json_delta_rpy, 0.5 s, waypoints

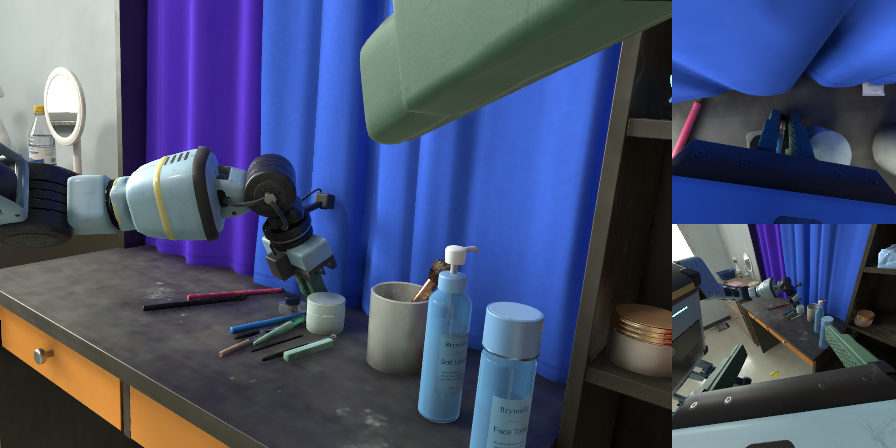R 516 -111 337, -15 95 -27, 98 17 8, 110. L 517 593 18, 38 22 -90, 51 -86 0, 15. Camera 431 -230 328, 12 97 -22, 99 -11 6

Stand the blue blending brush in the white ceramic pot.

{"left": {"position": {"x": -0.2, "y": 0.2, "z": -2.0}, "rotation": {"roll": 0.2, "pitch": -0.7, "yaw": -0.6}, "grip": 0.09}}
